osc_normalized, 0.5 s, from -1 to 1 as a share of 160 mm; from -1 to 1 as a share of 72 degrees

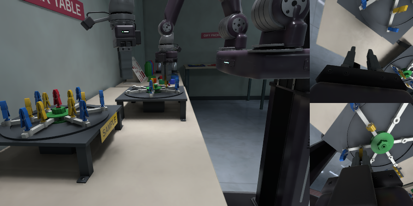R 368 -134 169, 0 0 -100, 86 -51 0, 11. L 473 234 234, -1 0 -100, 37 -93 0, 36. Base. Camera 347 750 291, 9 -96 -27, -100 -8 -3

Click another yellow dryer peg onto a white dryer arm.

[0.006, 0.004, -0.076, 0.000, 0.000, 0.000, 1.00, 0.000, 0.000, 0.000, 0.000, 0.000, 0.000, 0.23, 0.000, 0.000, 0.000]
